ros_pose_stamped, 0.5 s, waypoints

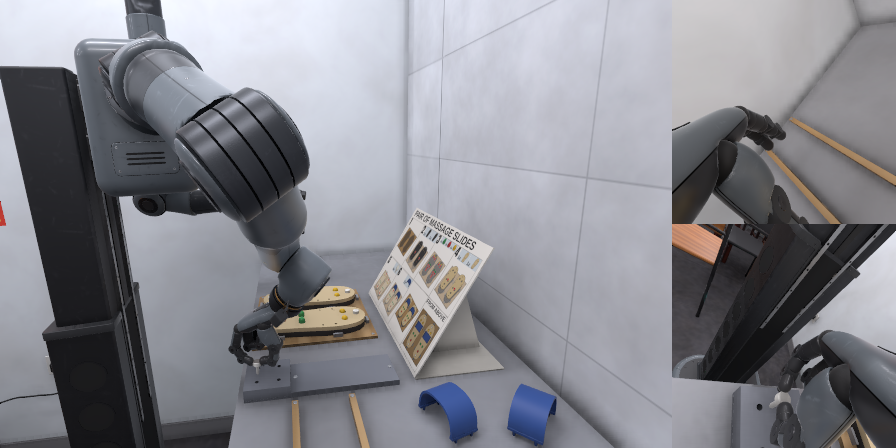R 189 -157 58, -2 2 -100, -77 63 3, 2, tips 17 32 107, 25 58 109, 6 44 65, -13 41 58. L 359 400 159, -1 0 -100, -47 -88 0, 96, tips 16 13 122, 29 -106 123, 6 -107 125, -13 -40 67. Base. Camera 174 -812 479, 26 94 -23, 96 -27 -3
right_pose: {position: {x: 0.1887, y: -0.1570, z: 0.0581}, orientation: {x: 0.428, y: -0.903, z: -0.013, w: 0.005}}
right_gripper: {position: 0.0020}
right_thumb: {thumb_x: 0.0167, thumb_y: 0.0325, thumb_z: 0.1072}
right_index: {index_x: 0.0249, index_y: 0.0579, index_z: 0.1094}
right_middle: {middle_x: 0.0056, middle_y: 0.0439, middle_z: 0.0647}
right_ring: {ring_x: -0.0134, ring_y: 0.0412, ring_z: 0.0579}
left_pose: {position: {x: 0.3593, y: 0.4004, z: 0.1588}, orientation: {x: 0.970, y: -0.245, z: -0.007, w: 0.000}}
left_gripper: {position: 0.0960}
left_thumb: {thumb_x: 0.0164, thumb_y: 0.0133, thumb_z: 0.1216}
left_index: {index_x: 0.0291, index_y: -0.1064, index_z: 0.1228}
left_middle: {middle_x: 0.0056, middle_y: -0.1069, middle_z: 0.1245}
left_ring: {ring_x: -0.0131, ring_y: -0.0404, ring_z: 0.0666}
base: {forward: 0.0000, left: 0.0000, turn_left: 0.000}

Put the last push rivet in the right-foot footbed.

right_pose: {position: {x: 0.2064, y: -0.0581, z: 0.0881}, orientation: {x: 0.325, y: -0.945, z: -0.013, w: 0.004}}
right_gripper: {position: 0.0000}
right_thumb: {thumb_x: 0.0187, thumb_y: 0.0355, thumb_z: 0.1062}
right_index: {index_x: 0.0249, index_y: 0.0529, index_z: 0.1064}
right_middle: {middle_x: 0.0056, middle_y: 0.0449, middle_z: 0.0635}
right_ring: {ring_x: -0.0134, ring_y: 0.0422, ring_z: 0.0569}
left_pose: {position: {x: 0.3588, y: 0.4002, z: 0.1593}, orientation: {x: 0.970, y: -0.245, z: -0.007, w: 0.001}}
left_thumb: {thumb_x: 0.0165, thumb_y: 0.0140, thumb_z: 0.1210}
left_index: {index_x: 0.0297, index_y: -0.1072, index_z: 0.1231}
left_middle: {middle_x: 0.0056, middle_y: -0.1071, middle_z: 0.1245}
left_ring: {ring_x: -0.0133, ring_y: -0.0404, ring_z: 0.0667}
base: {forward: -0.0001, left: -0.0001, turn_left: 0.000}
